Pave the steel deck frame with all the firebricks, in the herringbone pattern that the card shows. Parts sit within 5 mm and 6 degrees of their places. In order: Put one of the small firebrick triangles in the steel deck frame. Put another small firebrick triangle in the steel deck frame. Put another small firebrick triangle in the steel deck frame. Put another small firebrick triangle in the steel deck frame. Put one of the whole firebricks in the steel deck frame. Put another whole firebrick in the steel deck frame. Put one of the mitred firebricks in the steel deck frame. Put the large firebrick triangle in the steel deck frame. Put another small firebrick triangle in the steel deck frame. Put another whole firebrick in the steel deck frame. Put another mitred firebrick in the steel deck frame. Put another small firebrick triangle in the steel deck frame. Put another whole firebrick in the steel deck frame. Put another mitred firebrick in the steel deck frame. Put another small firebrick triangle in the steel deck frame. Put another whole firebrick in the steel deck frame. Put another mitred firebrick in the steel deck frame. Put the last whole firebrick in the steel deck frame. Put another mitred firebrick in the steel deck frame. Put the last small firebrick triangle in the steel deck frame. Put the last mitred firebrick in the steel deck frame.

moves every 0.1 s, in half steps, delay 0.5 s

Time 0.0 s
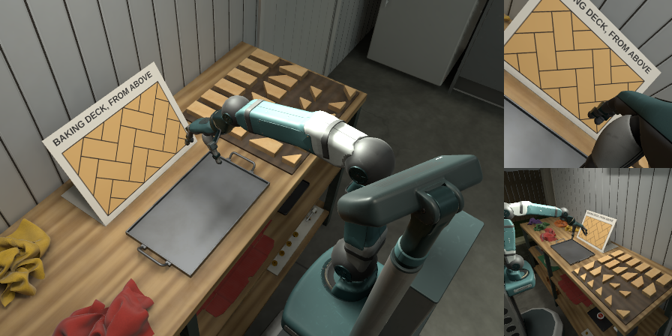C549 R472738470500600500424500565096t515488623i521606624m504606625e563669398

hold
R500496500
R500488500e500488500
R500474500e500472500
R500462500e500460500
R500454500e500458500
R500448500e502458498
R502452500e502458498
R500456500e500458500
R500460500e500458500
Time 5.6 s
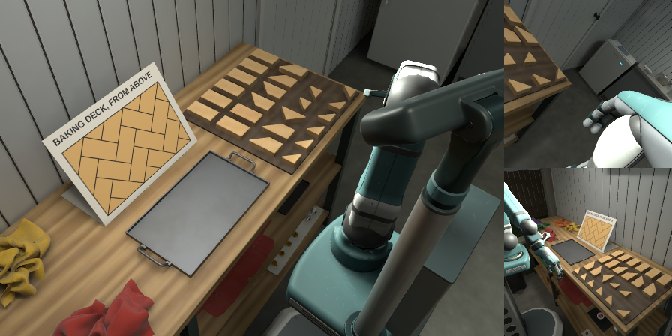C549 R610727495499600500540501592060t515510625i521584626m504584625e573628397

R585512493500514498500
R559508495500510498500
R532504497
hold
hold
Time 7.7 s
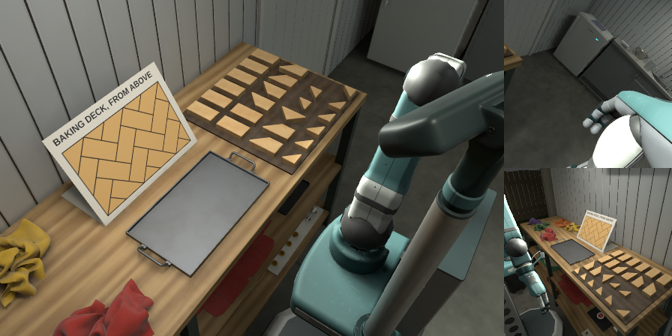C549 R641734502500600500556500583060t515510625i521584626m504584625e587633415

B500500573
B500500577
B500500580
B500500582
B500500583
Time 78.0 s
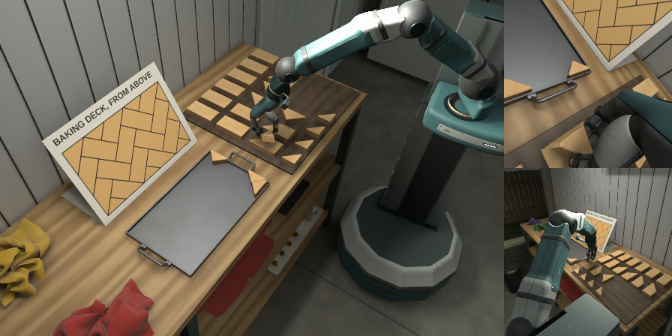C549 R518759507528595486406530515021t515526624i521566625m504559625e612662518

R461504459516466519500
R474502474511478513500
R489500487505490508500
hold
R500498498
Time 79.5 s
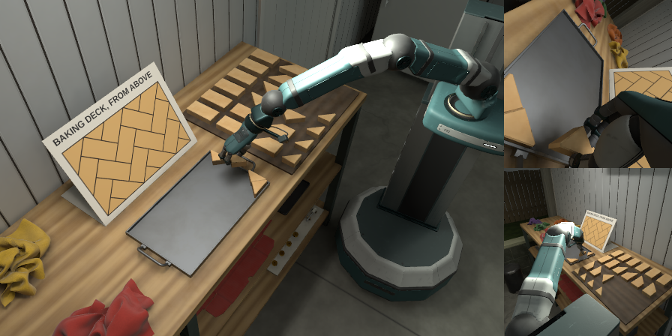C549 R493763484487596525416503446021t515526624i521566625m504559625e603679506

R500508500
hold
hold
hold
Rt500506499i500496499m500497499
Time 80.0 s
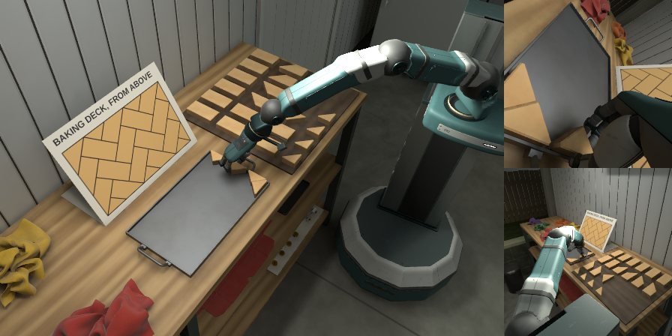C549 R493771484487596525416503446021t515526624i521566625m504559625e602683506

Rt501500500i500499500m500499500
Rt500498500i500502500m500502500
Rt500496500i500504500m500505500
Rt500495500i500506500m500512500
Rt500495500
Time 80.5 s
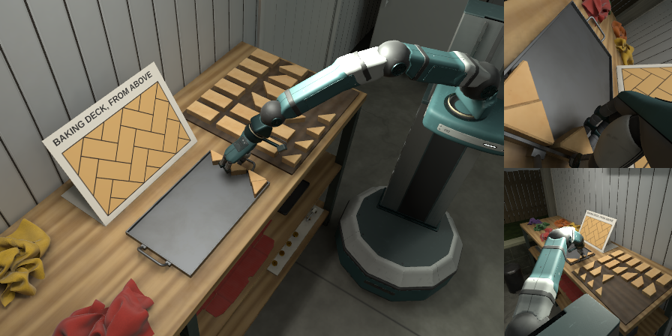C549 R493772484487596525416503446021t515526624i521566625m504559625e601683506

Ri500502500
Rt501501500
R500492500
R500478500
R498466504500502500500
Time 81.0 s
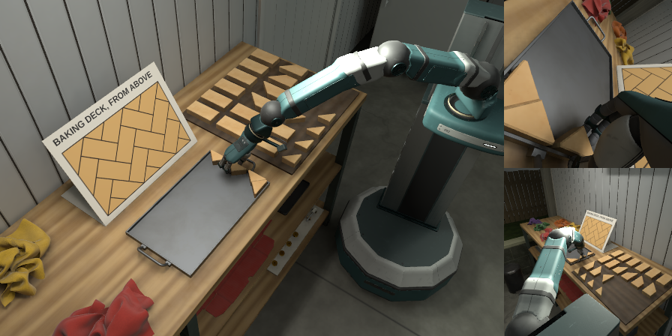C549 R493772484487596525416503446030t514522624i521570625m504565625e601683506

R493458513
R484460525500504500500
R477468534500506500500
R481482531500506500500
R491494515
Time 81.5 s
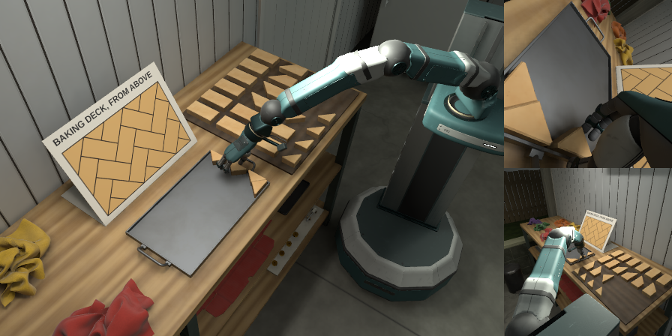C549 R493770484487596525416502446036t515521624i521572625m504572625e602682506

hold
hold
hold
R501500518t500494500i500506500m500507500
R501498536502504502500t500482500i500518500m500517500
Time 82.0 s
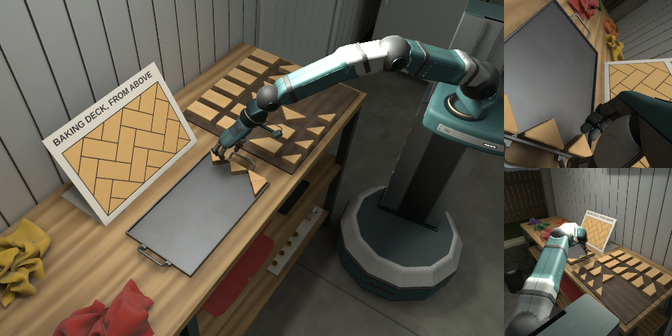C549 R489761490488596525414502450036t515521624i521572625m504572625e602681509

R501496564502506504500t500481500i500518500m500518500
R501494586504508504500t500487500
R503494605506508504500
R503494615506510504500
R503494611506510504500
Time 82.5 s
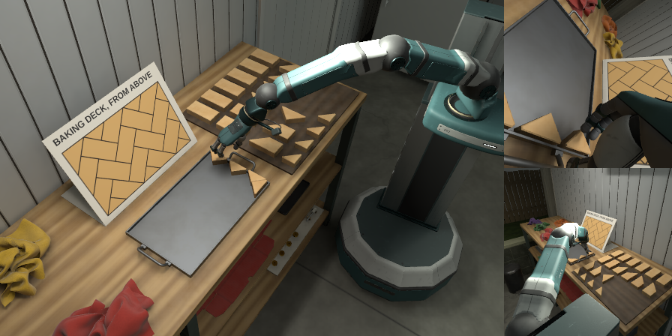C549 R489761493488596526413502451042t515519624i521576625m504576625e602681509

R504494599506508504500
R504496577504506502500
R502498552504504502500
R500498528502502500500
hold
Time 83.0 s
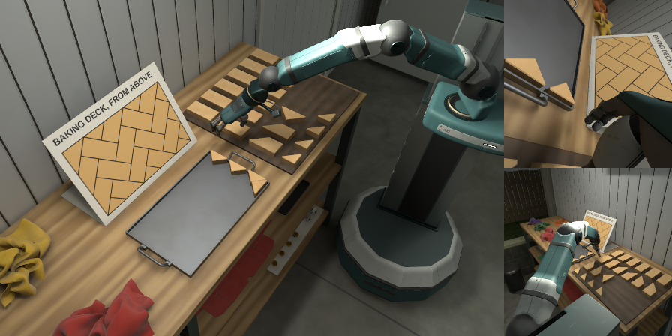C549 R490760518486594530409500458074t515502624i521591625m504591625e603676519

hold
hold
R507512485500498500500
R512526471500496500500
R510534473500496500500
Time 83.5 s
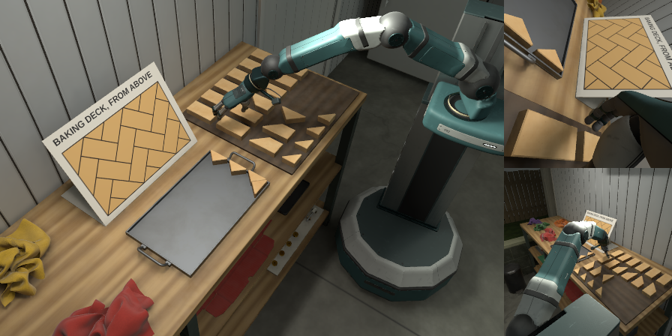C549 R490759533486593534408500461074t515502624i521591625m504591625e604674525

R507540483
R505542490500498500500
R502538494500500500500
R498526498492508499500
R496514500484518495500
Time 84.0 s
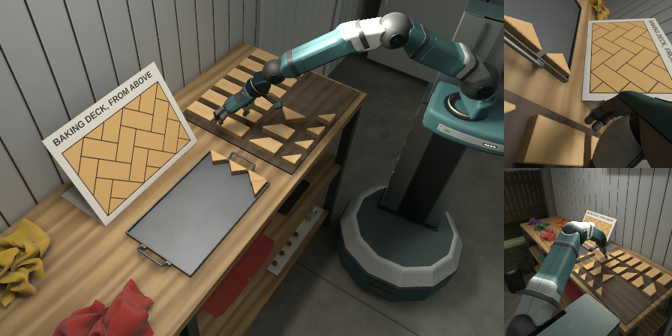C549 R492763529485593533408500460074t515502624i521591625m504591625e604674524

R494504500477530492500
R492498499469538491500
R490498499466544493500
R490498499466544497500
R494500500472538500500
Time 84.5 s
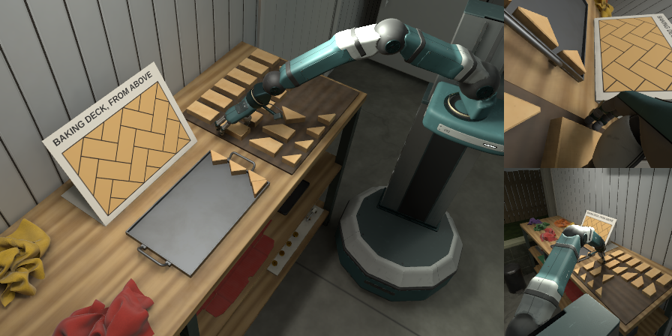C549 R493772528487594530407499463074t515502624i521591625m504591625e602678524

R498500502478530500500m500499500
R500500504480526502500t501501501
R500500506480528502500
R501500506475534506500m500499500
R501500506471538508500
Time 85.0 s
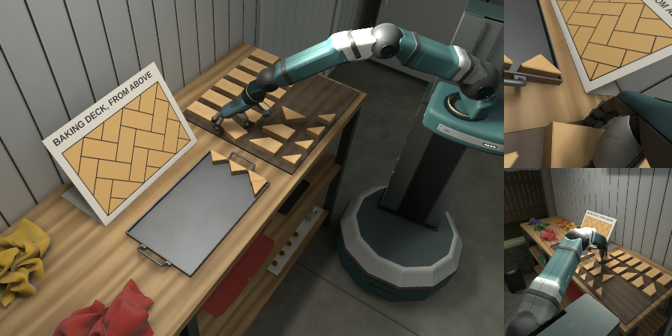C549 R491772526499600504400499499075t515501624i521591625m504592625e600682525

R501500506475532508500t501503500i500497500
R500500504483520507500t501508500i500494500m500497500
R500500502498502502500t501513501i500491501m500495500
R500500500510488497500t501510501i500495501
R498500498515480493500t500506500i500497500m500494500
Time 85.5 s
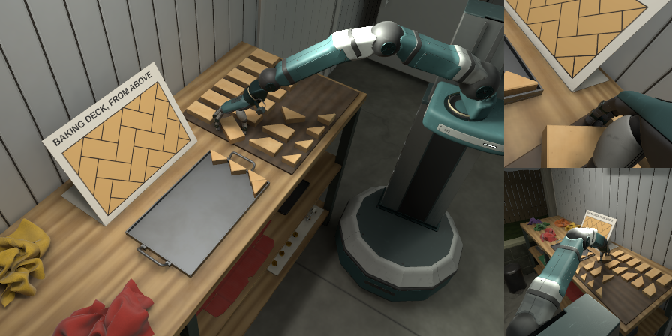C549 R490772526493598484404498527076t514501625i521591625m504592625e601681526

R498500498515480493500t500500499i500500499m500496499
R498500500510488497500t500498499i500501499m500497500
Rt500500499i500500499m500496500
Rt500501500i500499500
Rm500497500
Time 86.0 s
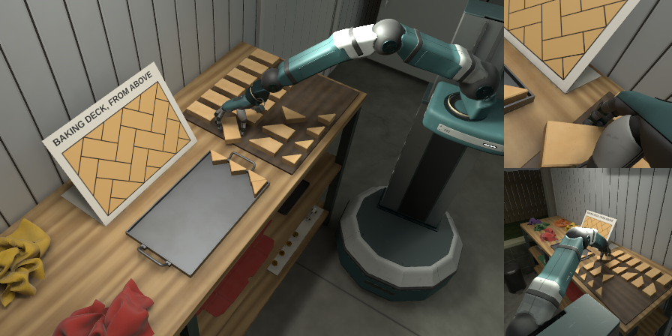C549 R490772526490597480406498533063t515509625i521583626m504591625e601680526

R502500500500498500500
R502500498506492499500i500501500
R500500498512484499500i500502500
R500500496520474498500
R500500496526466498500i500502500m500499500
R498500496530460499500
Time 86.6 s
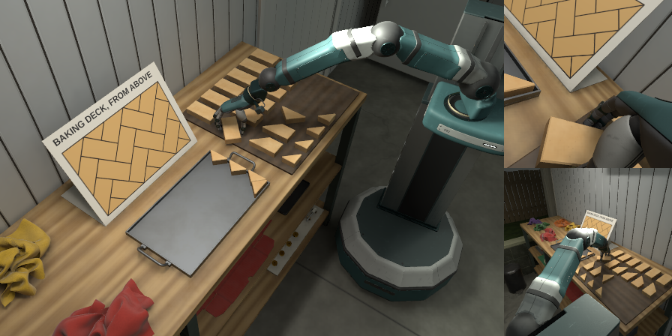C549 R490772526494599485403498526061t515508625i521582625m504587625e601681526

R500500496528462498500
R500500496522470498500
R500500498516478499500
R500500498508488499500
hold
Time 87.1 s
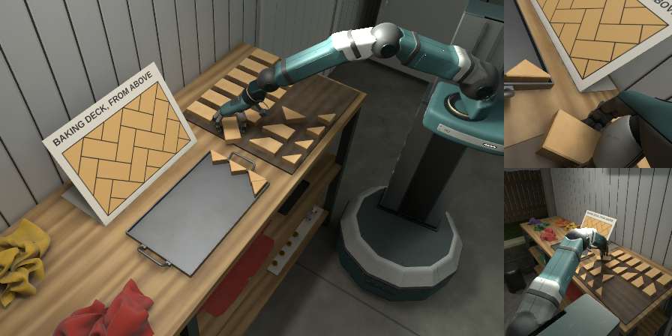C549 R490772526497600501400497503061t515509625i521584625m504585625e600682525

R500500500500500500500
R500500500
Rt500504500i500495500m500495500
hold
Rt500504500i500495500m500495500
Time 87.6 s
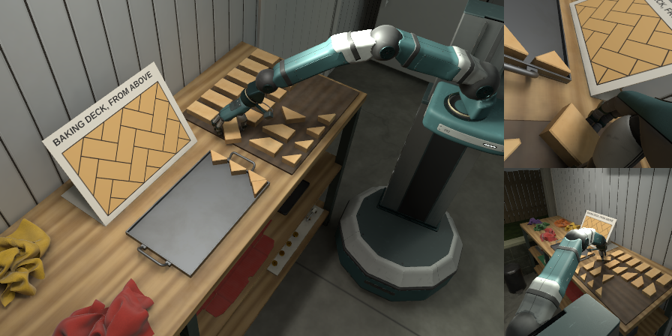C549 R490772526497599516402500482061t515509625i521585625m504585625e600683524

Rt500504500i500495500m500495500
Ri500495500m500495500
Rt500500499i500499500m499500500
Rt500509499i500495499m500498499
Rt501518497i499490498m500495498
R502498500t502524496i499485498m500492498
R500492500
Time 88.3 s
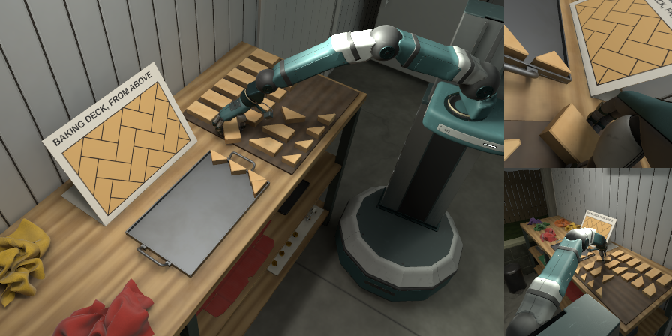C549 R490772526497599516402500482051t515513625i521578625m504578626e600683524

R500482500t502524495i500484497m500490498
R500466500
R502454500
R502450500t501524495
R500456500
R500474500
hold
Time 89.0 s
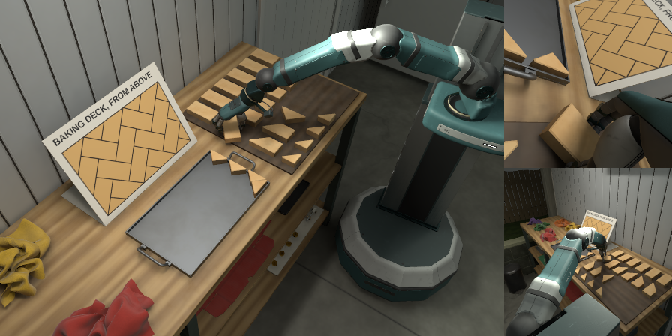C549 R490770526497599516402500482048t515515624i521577625m504578625e600682524

hold
R500498500
R502498500
R514498499
R532498497
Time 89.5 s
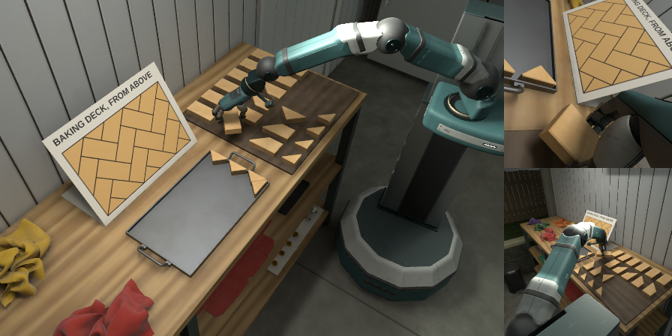C549 R490761526497599516402500482047t515515624i521577625m504577625e602677524

R553498494
R571498492
R589500491
R601500490
R597500490500500498500
R583500491
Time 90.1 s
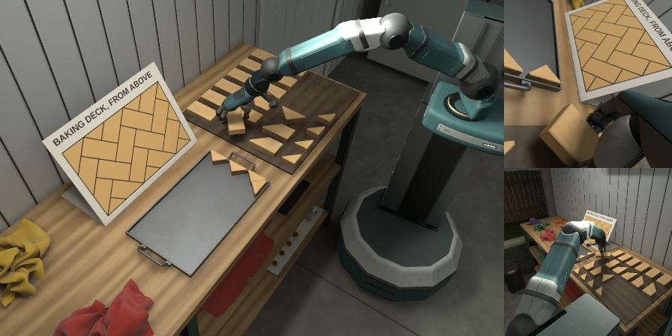C549 R495761526497599516402500482047t515515624i521577625m504577625e604674524

R559502493500500498500
R538500497
R520500500500500498500
hold
R500498500500500498500
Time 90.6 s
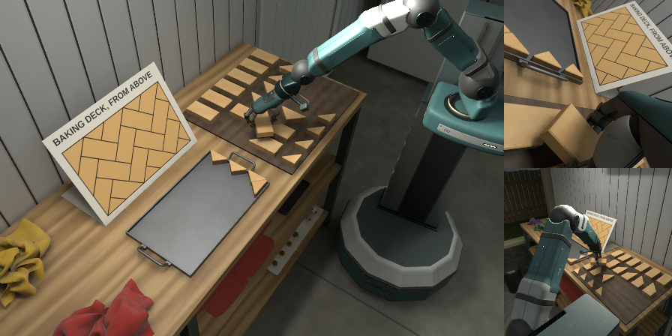C549 R519761523496599515402499481047t515515624i521577625m504577625e617656523

hold
hold
hold
B506500500
B518500501
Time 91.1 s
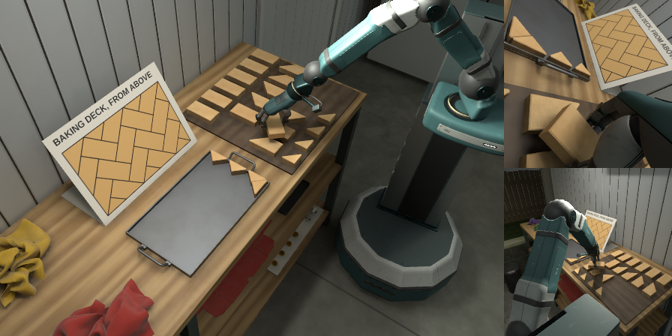C549 R526762522497599515402500481047t515515624i521577625m504577625e621651522

B531500501
R499500494 B542500501
Rt500525495 B552500501
B559500501
B563500501
B564500501
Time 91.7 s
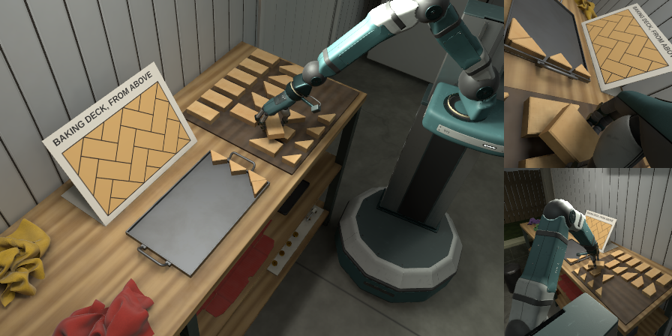C549 R525761520497599515402500481047t515515624i521577625m504577625e620651520

B563500501
B559500501
B552500500
B542500500
B532500500
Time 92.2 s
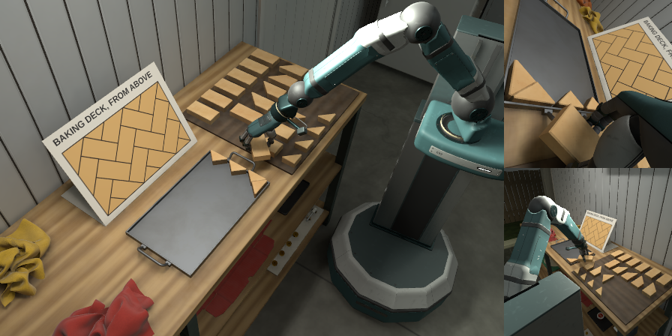C549 R511762494497599515402500481047t514515624i521577625m504577625e607651495

B519500500
hold
hold
R503510508 B500500500
R503524508498504502500
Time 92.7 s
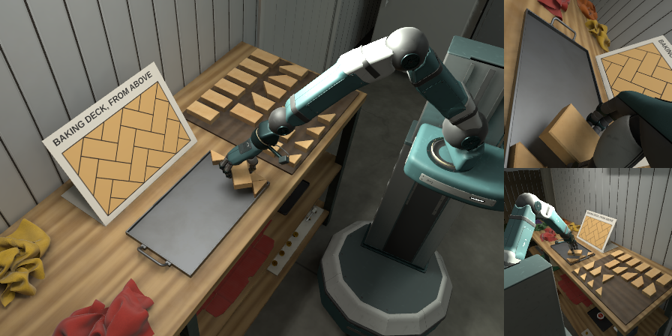C549 R497762468497599515402500481047t514515624i521577625m504577625e593651469

R502532504
R504528502
R502528502
R500528500
R500520500
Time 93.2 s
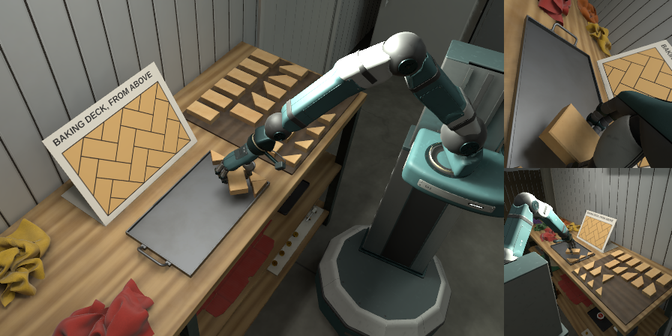C549 R495762464497599515402500481047t514515624i521577625m504577625e590651464

R502514500
hold
hold
Rt502525495m501491498
hold
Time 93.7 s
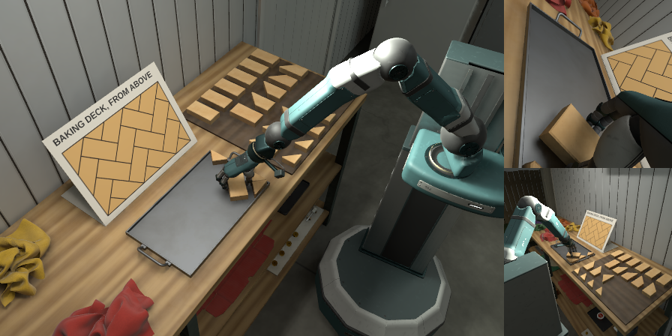C549 R495771465497599515402499483047t514515624i521577625m504577625e586655465

R500500500t502519497i499488498m500493499
Rt500506500i500496500m500498500
Rt500499500i500501500m499501500
Rt500497500i500503500m500503500
Rt500496500i500505500m500505500
Rt500496500i500506500m500505500
